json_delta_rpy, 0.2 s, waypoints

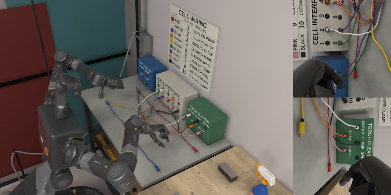R 491 -340 131, 34 -61 -72, 87 49 0, 18, tips 15 24 124, 15 71 125, 6 43 74, -10 40 66, -21 39 60. L 491 244 132, 33 61 -72, -88 47 0, 19, tips 15 -23 124, 15 -70 126, 7 -44 74, -10 -40 66, -22 -40 59. Base. Camera -131 -1243 1215, 40 70 -59, 87 -49 0

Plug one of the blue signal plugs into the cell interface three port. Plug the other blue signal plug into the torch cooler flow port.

{"right": {"position": {"x": -38.1, "y": -14.8, "z": -28.2}, "rotation": {"roll": -0.4, "pitch": 0.2, "yaw": -10.7}, "thumb": {"thumb_x": -0.1, "thumb_y": 0.1, "thumb_z": 0.0}, "index": {"index_x": -0.6, "index_y": 0.4, "index_z": -0.3}, "middle": {"middle_x": -0.1, "middle_y": 0.1, "middle_z": 0.3}, "ring": {"ring_x": -0.1, "ring_y": 0.0, "ring_z": -0.7}, "little": {"little_x": 0.4, "little_y": 0.3, "little_z": -0.6}}, "left": {"position": {"x": -38.9, "y": 14.2, "z": -28.7}, "rotation": {"roll": 0.6, "pitch": 0.3, "yaw": 10.5}, "thumb": {"thumb_x": -0.1, "thumb_y": -0.1, "thumb_z": 0.0}, "index": {"index_x": -0.8, "index_y": -0.1, "index_z": -0.3}, "middle": {"middle_x": -0.5, "middle_y": -0.2, "middle_z": -0.3}, "little": {"little_x": 0.0, "little_y": 0.0, "little_z": -0.2}}, "base": {"forward": -0.1, "left": 0.0, "turn_left": 0.0}}
